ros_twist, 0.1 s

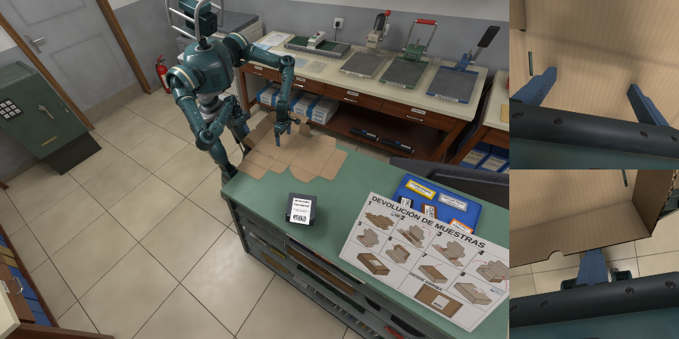R 304 -64 890, 47 1 -88, 2 -100 1, 0. L 489 24 866, 5 0 -100, 2 -100 0, 105. Base. Camera 1019 -816 1786, -44 47 -76, 80 59 -10

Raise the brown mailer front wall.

right_twist: {linear: {x: 0.097, y: 0.001, z: 0.071}, angular: {x: 0.00, y: 0.00, z: 0.00}}
right_gripper: {position: 0.000}
left_twist: {linear: {x: 0.000, y: 0.000, z: 0.000}, angular: {x: 0.00, y: 0.00, z: 0.00}}
left_gripper: {position: 0.105}
cmd_vel: {linear: {x: 0.000, y: 0.000}, angular: {z: 0.00}}
